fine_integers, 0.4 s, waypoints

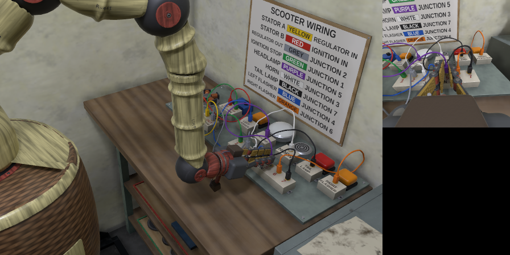R -221 -670 82, -19 -93 -30, -98 21 -4, 11. Base. Camera -707 133 806, 58 -59 -56, -71 -71 0
-22059,-67015,8175,12306,-15684,9468,1084,0,0,0

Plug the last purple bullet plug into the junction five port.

-22132,-67379,7612,12309,-15698,9464,0,60,-28,0
